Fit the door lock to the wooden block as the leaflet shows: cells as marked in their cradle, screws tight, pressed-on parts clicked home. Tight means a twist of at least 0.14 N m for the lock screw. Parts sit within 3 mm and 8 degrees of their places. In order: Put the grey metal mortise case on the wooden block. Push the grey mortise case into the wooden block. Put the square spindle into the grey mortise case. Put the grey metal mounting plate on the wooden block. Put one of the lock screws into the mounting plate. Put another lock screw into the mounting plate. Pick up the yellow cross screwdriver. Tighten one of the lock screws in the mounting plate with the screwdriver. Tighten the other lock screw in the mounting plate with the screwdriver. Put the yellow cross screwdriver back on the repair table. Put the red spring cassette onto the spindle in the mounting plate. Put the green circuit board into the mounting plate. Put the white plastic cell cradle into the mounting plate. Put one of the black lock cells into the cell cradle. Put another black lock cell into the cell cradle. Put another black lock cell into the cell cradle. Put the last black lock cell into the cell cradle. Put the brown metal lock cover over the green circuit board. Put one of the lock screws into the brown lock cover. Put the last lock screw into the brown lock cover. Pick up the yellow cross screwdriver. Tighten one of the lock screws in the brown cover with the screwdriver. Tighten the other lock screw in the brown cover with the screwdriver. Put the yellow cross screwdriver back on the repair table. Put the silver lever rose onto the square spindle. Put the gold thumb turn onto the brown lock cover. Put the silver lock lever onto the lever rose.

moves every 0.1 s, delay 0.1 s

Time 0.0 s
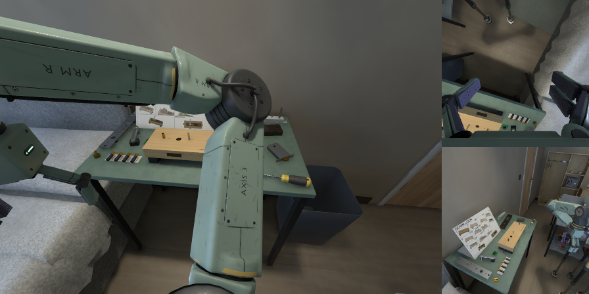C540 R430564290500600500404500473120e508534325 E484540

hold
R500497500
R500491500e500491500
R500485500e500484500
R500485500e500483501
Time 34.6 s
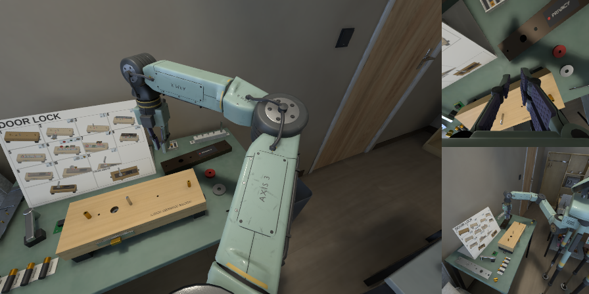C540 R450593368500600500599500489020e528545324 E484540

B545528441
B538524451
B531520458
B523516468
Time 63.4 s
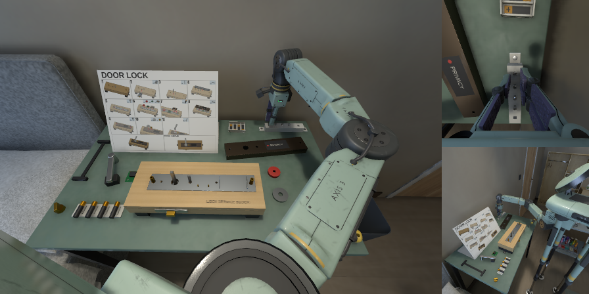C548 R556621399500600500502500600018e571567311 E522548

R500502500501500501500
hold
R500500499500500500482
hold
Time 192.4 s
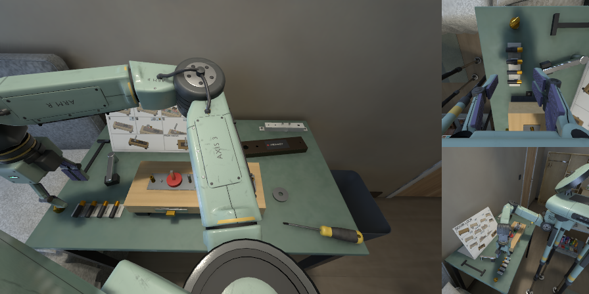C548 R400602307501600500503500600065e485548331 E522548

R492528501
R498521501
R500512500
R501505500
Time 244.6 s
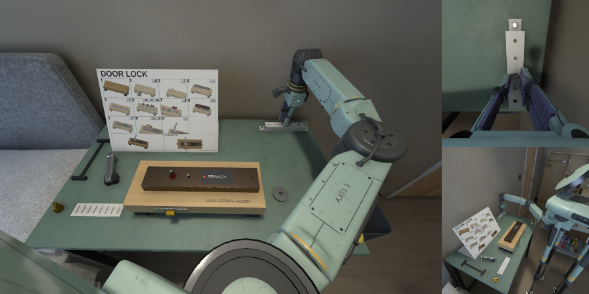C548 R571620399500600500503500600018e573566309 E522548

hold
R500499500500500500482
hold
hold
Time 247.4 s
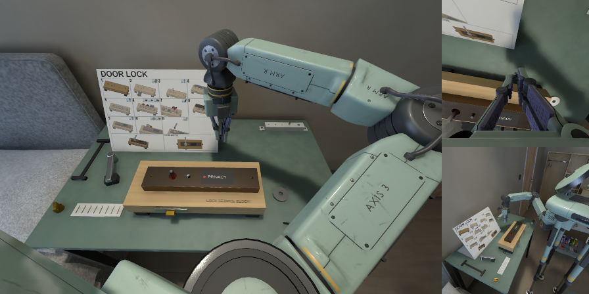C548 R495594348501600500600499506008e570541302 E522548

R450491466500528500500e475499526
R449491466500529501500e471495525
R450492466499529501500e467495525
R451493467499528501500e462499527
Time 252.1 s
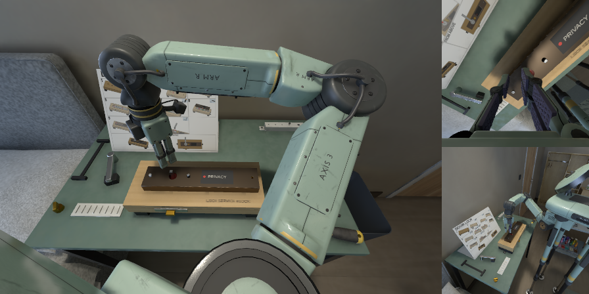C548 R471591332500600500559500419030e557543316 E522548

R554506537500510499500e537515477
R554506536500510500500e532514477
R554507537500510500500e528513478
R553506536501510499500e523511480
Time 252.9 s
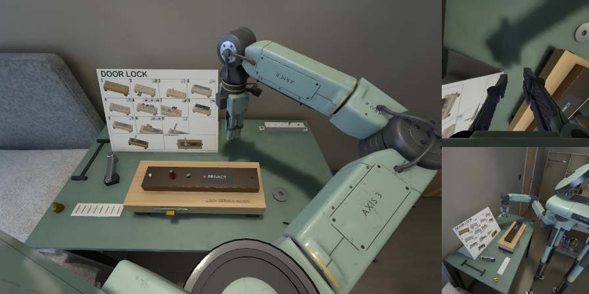C548 R515596361499600499533499406030e578554299 E522548

R553507536501510499500e504494491
R554507537501510499500e500491496
R553505537501510499500
R552505536501510499500
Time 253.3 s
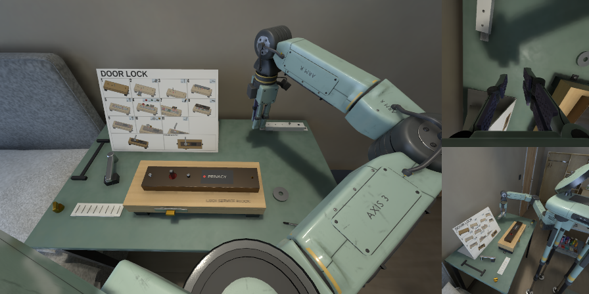C548 R539599377499600499519499402030e579552298 E522548

R554506537501510499500
R552507536501510499500
R548508534501509499500
R543510531501508499500
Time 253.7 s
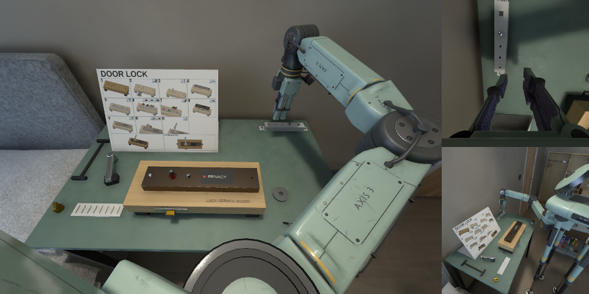C548 R561602391499600499504499400030e575555304 E522548

R535513526501507499500
R521517516
R507518507501502499500
R501511503
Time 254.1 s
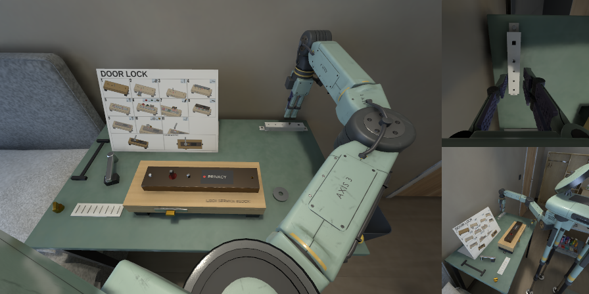C548 R572609398499600499497499400030e571559309 E522548

R499504502501500499500
hold
hold
R504504500500500500488
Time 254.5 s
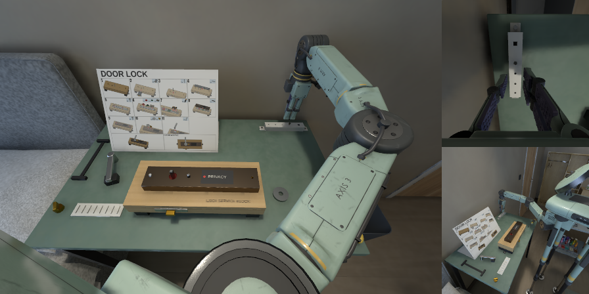C548 R572609399500600500498500400030e571559309 E522548

R508510500
R508517500
R506522500
R503520500501500499500
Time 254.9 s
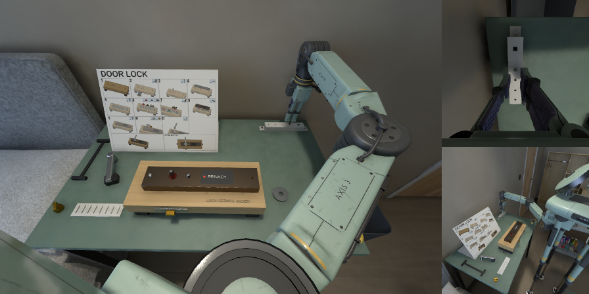C548 R575617399500600500497500400018e572563309 E522548

R501516500
R499508500
R499503500
hold
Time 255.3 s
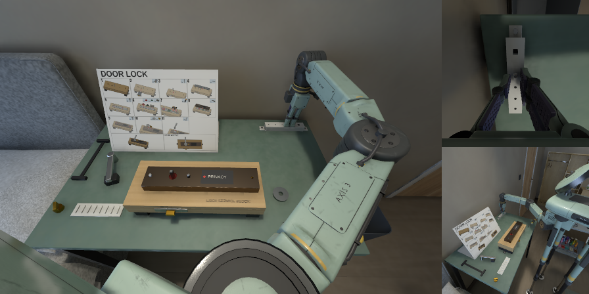C548 R575620399500600500497500400018e573565308 E522548

R500500500500500500482
hold
hold
hold
hold
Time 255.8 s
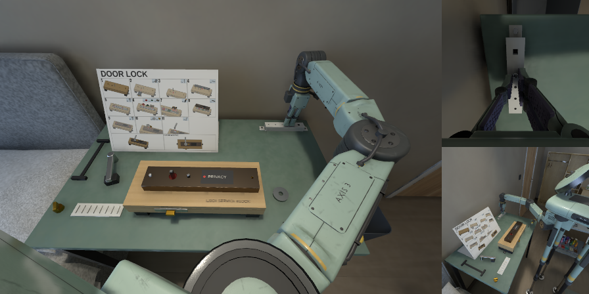C548 R575620399500600500497500400008e573565308 E522548

hold
hold
hold
hold
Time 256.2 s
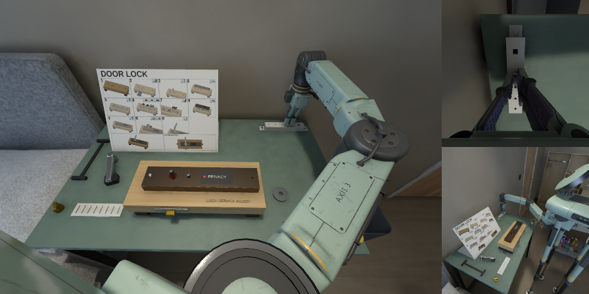C548 R575620399500600500497500400008e573565308 E522548

hold
R500491500
R499480498
R491472486
R482471472
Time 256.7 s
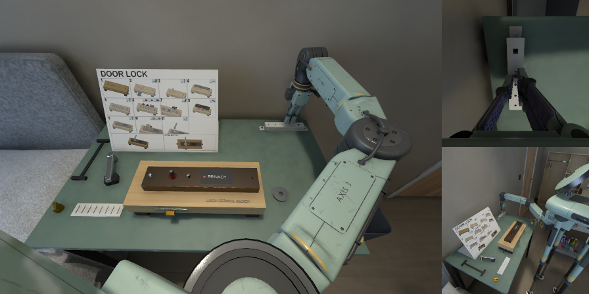C548 R574615398501600500497500400008e575561306 E522548

R475475460
R470481453e522490465
R468485450
R467486449
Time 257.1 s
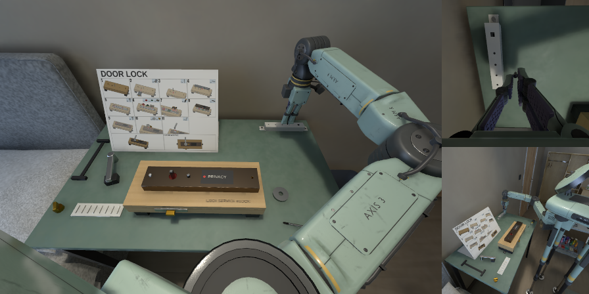C548 R562605380502600502497502400008e584555290 E522548

R466485447
R465484447
R466485447
R466485447e506491474
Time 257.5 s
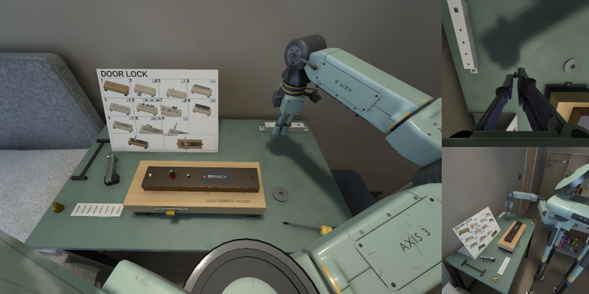C548 R546597355501600502497502400008e589549276 E522548

R466485448
R466485448
R467486449
R468488451
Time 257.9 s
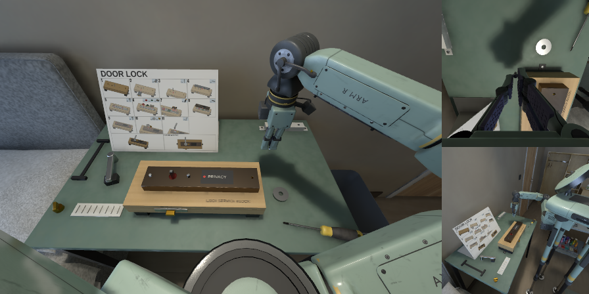C548 R533592335501600502497502400008e590544265 E522548

R471493457e501494486
R476499463
R485508477
R494514491
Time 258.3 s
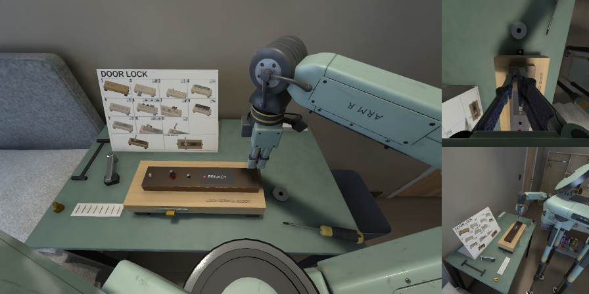C548 R522590318501600501497501400008e590542260 E522548

R498511498
hold
hold
hold
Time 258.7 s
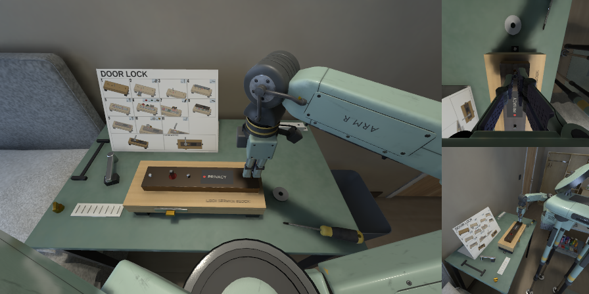C548 R521593317500600500497500400008e590543260 E522548

R500501501
R500502501500500501500
R500504501
R500505500
R500505500
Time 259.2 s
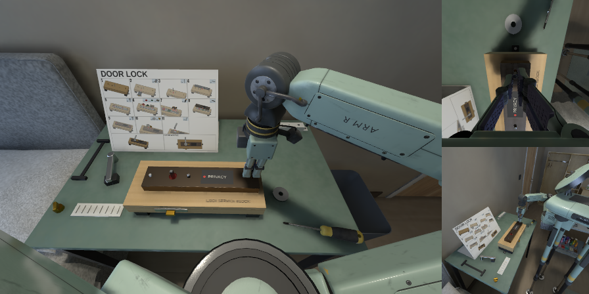C548 R521595317500600500497500400008e591544260 E522548

R500505500
R500506500
R500506500
R500506500
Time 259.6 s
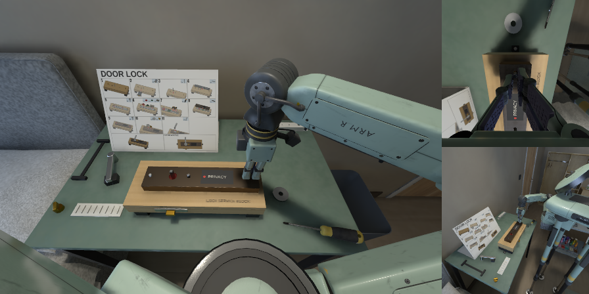C548 R521597317500600500497500400008e591545260 E522548

R500505500
R500505500
R500505500
R500504500
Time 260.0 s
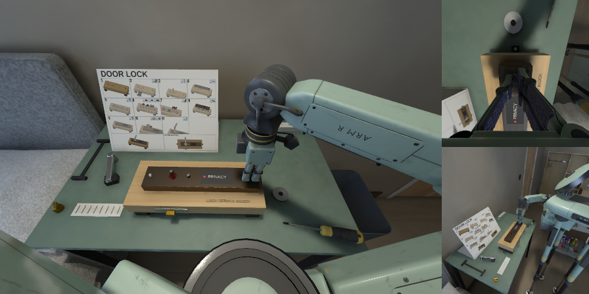C548 R521599317500600500497500400008e591545260 E522548

R500500500
hold
hold
hold
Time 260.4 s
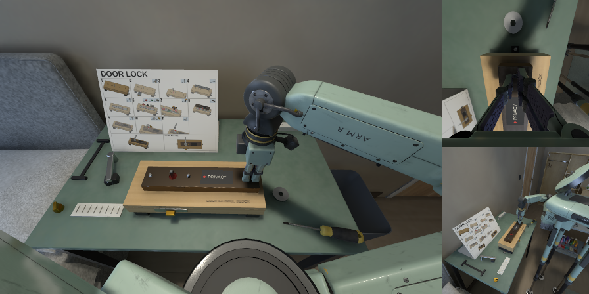C548 R521599317500600500497500400008e591545260 E522548

hold
hold
R500500500500500500510
R500500500500500500509
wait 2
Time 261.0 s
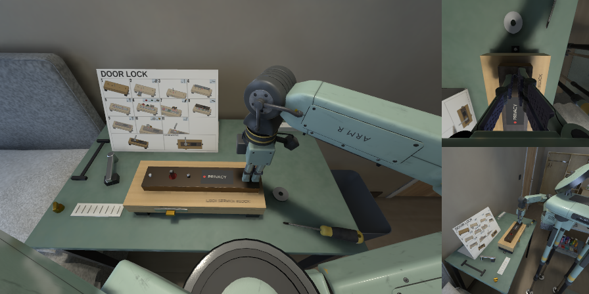C548 R521599317500600500497500400017e591545260 E522548

hold
hold
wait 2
R500491500
R504482498
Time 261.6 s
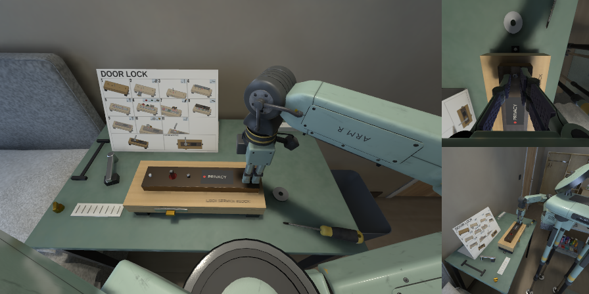C548 R521598317500600500497500400017e591545260 E522548

R519480491500502500500
R536485483500503500529
R548495477500504500500
R553505475499504500500e500513435
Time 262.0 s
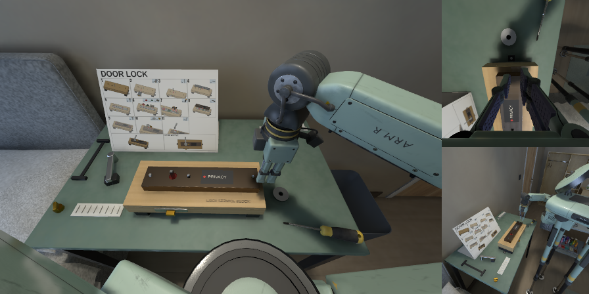C548 R535592311499600501493501400025e593549243 E522548

R554511474499504500500e492508433
R555512473499505499500e487506435
R555512473500505499500e483507441
R554512474500504499500e479501448
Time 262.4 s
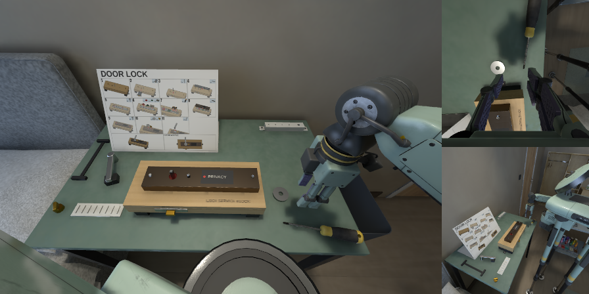C548 R558597299499600500487500401046e588552215 E522548

R552513476500504499500
R545515479500504499500
R535521484499503499500
R524524489499502499500
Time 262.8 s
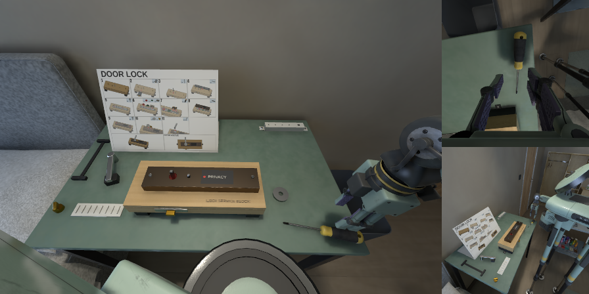C548 R577604290499600500481500402046e582558201 E522548

R513524494
R504520498
R500511500
hold
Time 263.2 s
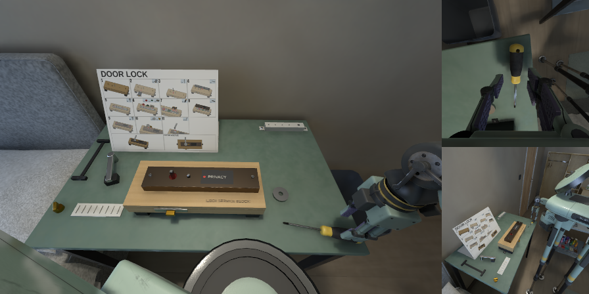C548 R581612288500600500481500402046e582562199 E522548

R500500501
hold
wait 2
R505508498500501500500
R509517496
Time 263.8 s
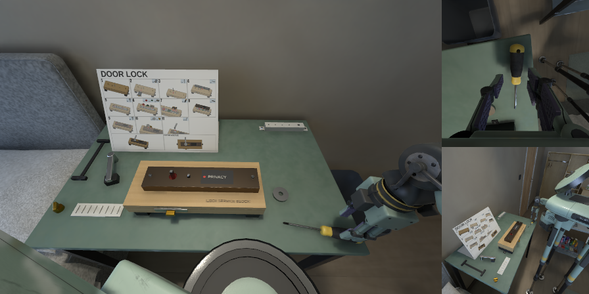C548 R581612288500600500480500402046e582563199 E522548

R507524496501501500500
R503528498
R501527500
R500522500
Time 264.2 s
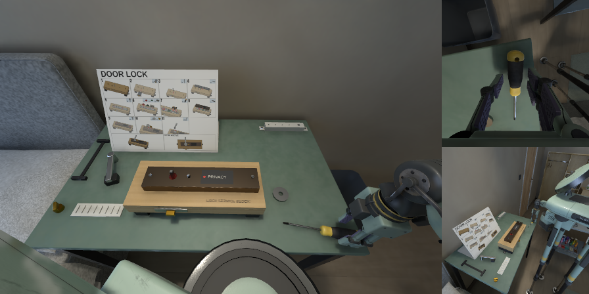C548 R584623287499600500479500402046e581568197 E522548

R500512500
hold
R500500500
R499500500500500500460
R500500500500500500460
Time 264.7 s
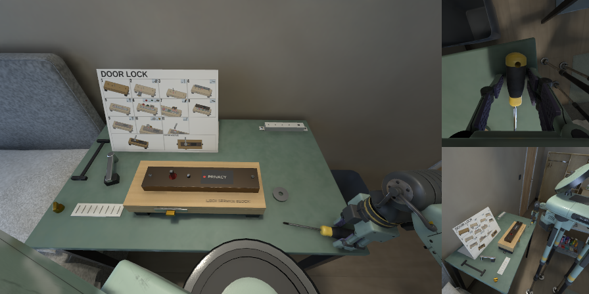C548 R584627287500600500479500402046e581570197 E522548

R500500500500500500460
R500500500500500500460
R500500500500500500466
hold
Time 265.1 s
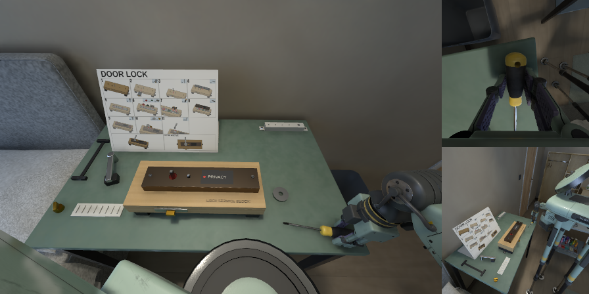C548 R584627287500600500479500402033e581570197 E522548

hold
hold
hold
hold
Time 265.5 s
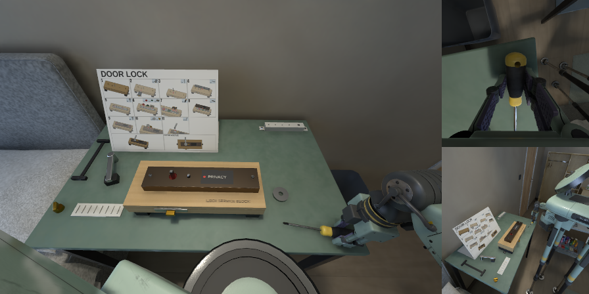C548 R584627287500600500479500402032e581570197 E522548

R500491500
R500480500e500494501
R500466500
R499456500
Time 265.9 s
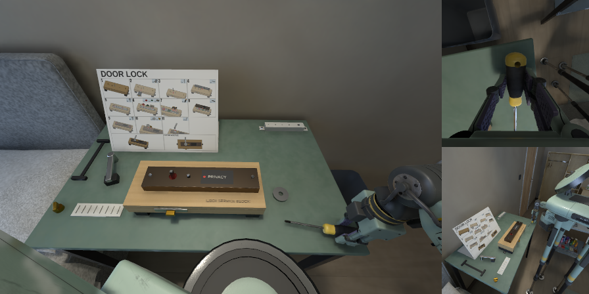C548 R584616287500600501479501402032e581567197 E522548

R494451500499497501500
R488453501499494501500e496468504
R477457503500488502500e493464504
R466463505501482503500
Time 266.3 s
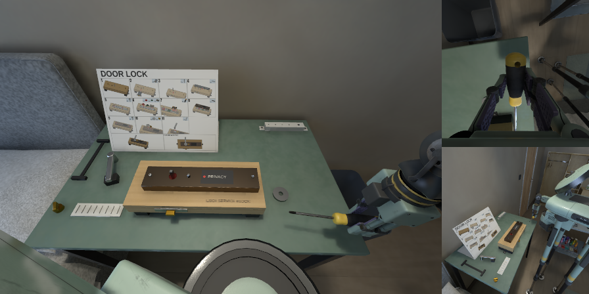C548 R578599288499600500489500401032e579553199 E522548

R457470506501478503500
R451476506501475504500
R446481506501472504500
R443486507501471505500
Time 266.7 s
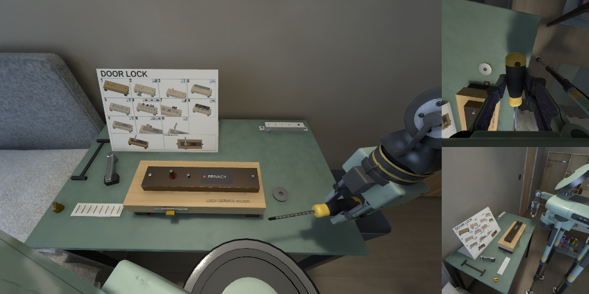C548 R558587290495600501525502403032e581548205 E522548

R441490508502469505500
R439493508503468505500
R438495507503468505500
R438496507504469506500e516499556
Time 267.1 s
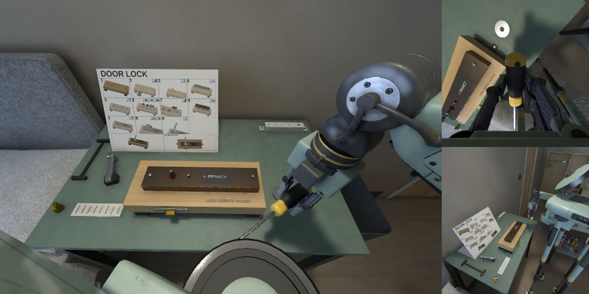C548 R532584294490599501566507425032e588545221 E522548

R437496508504468506500e515500567
R437497508505468506500e507496571
R436497508506467505500e498489572
R436496508506467505500e490484572
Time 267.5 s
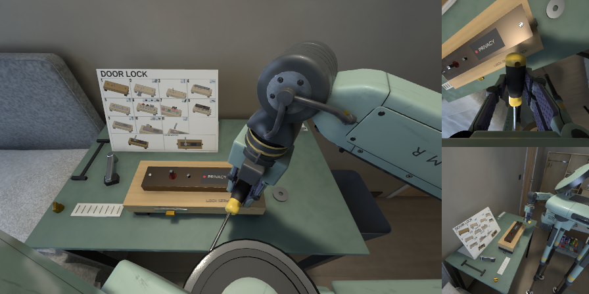C548 R501582298483598501594517471032e590541251 E522548

R438495508506469506500e482484570
R437496508507469506500e475484569
R437497508508469505500e468484565
R436496507508468505500e462486562
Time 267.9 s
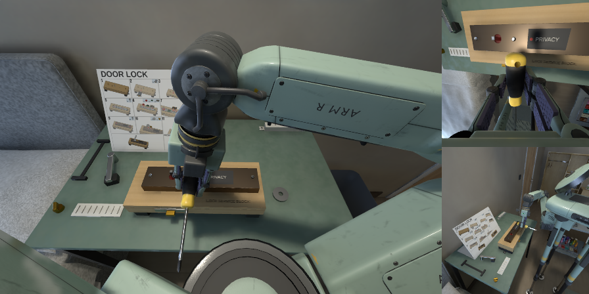C548 R477581301477597501597523512032e579533281 E522548

R439496507508470505500e459489556
R439495508509470506500e454505564
R439495508510470506500e447526574
R437496508510469505500e435539576
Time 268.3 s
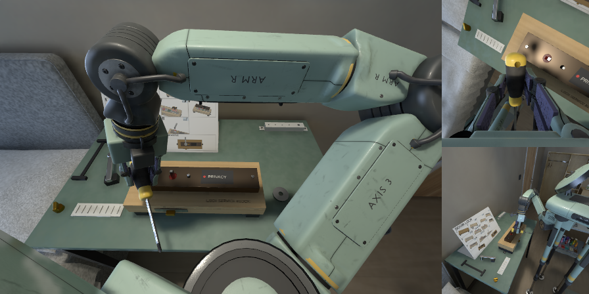C548 R451578304470595501579524556032e559535309 E522548

R436497508511469505500e432529558
R435497508512470505500e436513537
R437496508512471505500
R439497508512471505500
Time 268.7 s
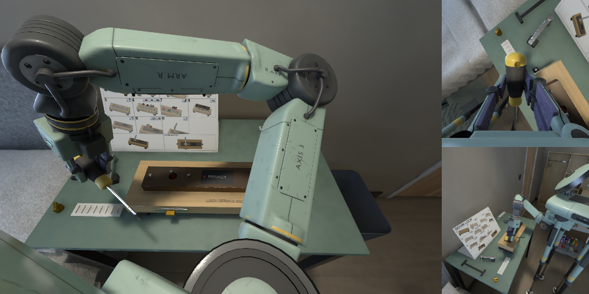C548 R424577307464593501544516588032e531542328 E522548

R443503507512473505500
R449511506511477504500
R461520505508482503500
R472529504506487503500
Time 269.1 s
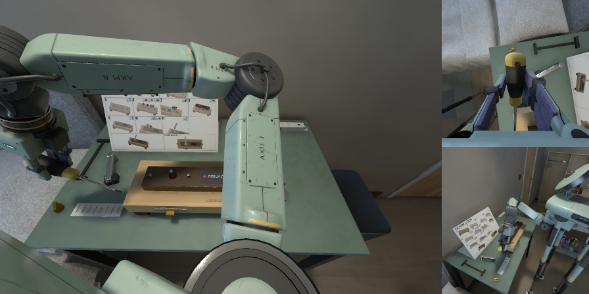C548 R403581310460591501510503599032e513545333 E522548

R485532503504493502500
R493531502502496501500
R497527501e498516505
R499521500
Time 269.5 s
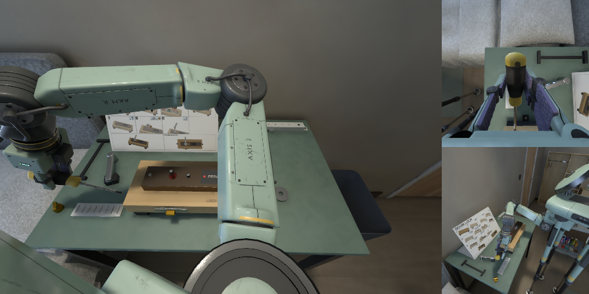C548 R398594310458591501503500600032e510552335 E522548

R500513500
R500504500
hold
hold
R506499500
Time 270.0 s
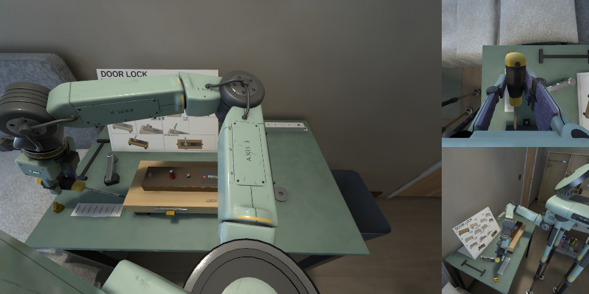C548 R398597310458591501503500600032e510553335 E522548

R512497500500500499500
R516488500500500495500
R518480500500500492500
R521476500500499489500
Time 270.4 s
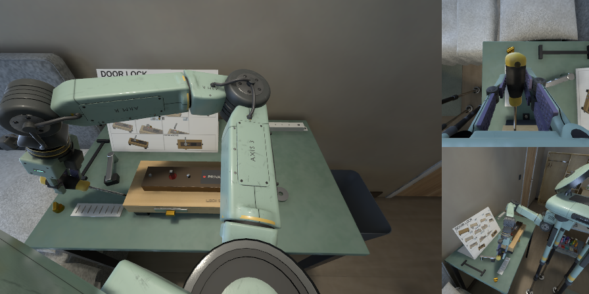C548 R404592310462593501503500600032e513550334 E522548

R524476500500499488500
R526477499500500488500
R528480499500500489500
R530483500500500488500
